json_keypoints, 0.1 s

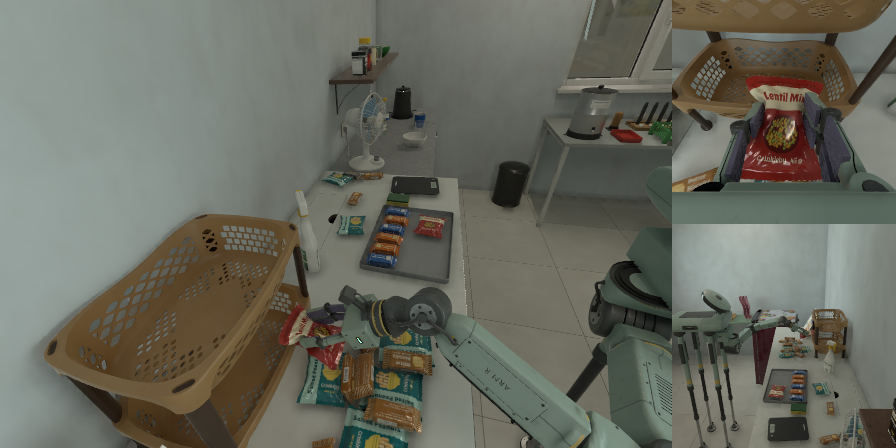R 875 196 1089, 89 -2 -46, -2 -100 1, 50. Base. Camera 694 570 1627, 24 -79 -56, -97 -24 -7
{"arm": {"points": [767.9, 198.6, 1143.7, 875.2, 231.1, 1088.3, 874.0, 161.2, 1089.1]}, "base": [0.0, 0.0, 0.000]}

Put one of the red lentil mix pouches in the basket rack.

{"arm": {"points": [794.8, 193.7, 1144.6, 904.2, 225.0, 1093.0, 902.6, 155.5, 1094.4]}, "base": [0.0, -0.1, 0.000]}
